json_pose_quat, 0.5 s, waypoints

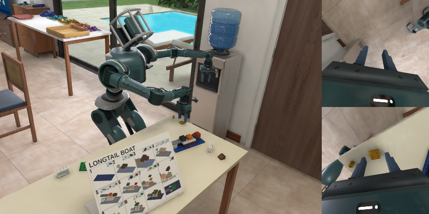R 436 41 34, 0 -1 -100, 83 -56 0, 54. L 450 520 156, -1 0 -100, -86 -51 0, 41. Base. Camera 910 -1544 967, -33 82 -46, 91 40 6
{"right": {"position": [0.436, 0.041, 0.034], "rotation": [0.002, 0.883, 0.469, -0.003], "gripper": 0.054}, "left": {"position": [0.450, 0.520, 0.156], "rotation": [0.000, 0.868, -0.496, -0.004], "gripper": 0.041}, "base": [0.000, 0.000, 0.000]}

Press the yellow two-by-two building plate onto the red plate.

{"right": {"position": [0.435, 0.041, 0.012], "rotation": [0.002, 0.881, 0.472, 0.002]}}
